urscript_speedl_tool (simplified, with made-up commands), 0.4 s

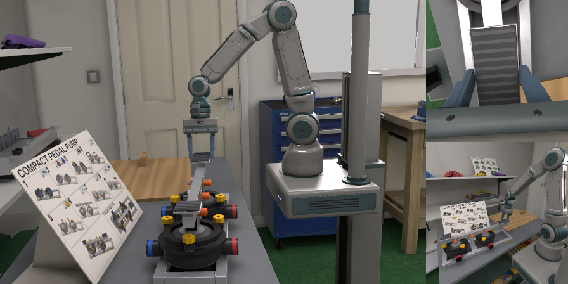R -53 364 1408, -1 96 -27, -100 0 4, 59. Base. Camera 1399, -1 22 98, 100 4 0

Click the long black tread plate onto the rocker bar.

speedl(in_tool([-0.006, 0.001, 0.020, 0.00, 0.00, 0.00]), a=5)
rq_move(142)
set_base([0.000, 0.000, 0.000])
